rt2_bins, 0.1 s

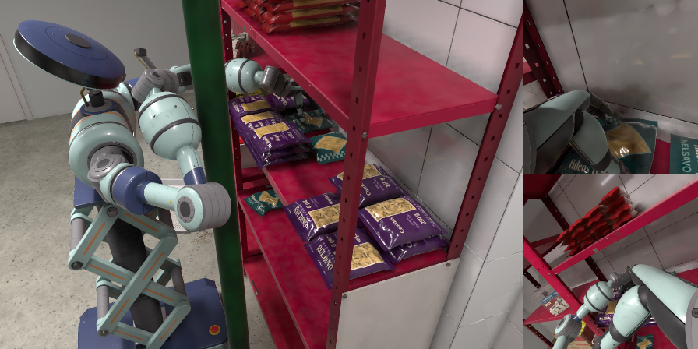R 298 -64 1337, 4 92 -40, 100 -2 6, 96, tips 15 -12 123, 21 106 124, 4 106 125, -13 107 122. L 742 81 1059, 34 -30 -89, -73 -68 -5, 86, tips 15 4 124, 24 -98 126, 6 -97 125, -10 -40 66. Camera 163 -1188 1792, 24 77 -59, 95 -31 -3

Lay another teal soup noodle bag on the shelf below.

0 128 128 128 128 128 128 0 128 128 128 128 128 128 128 128 128 128 128 128 129 128 121 128 128 128 26 128 128 128 128 128 128 128 128 128 128 128 128
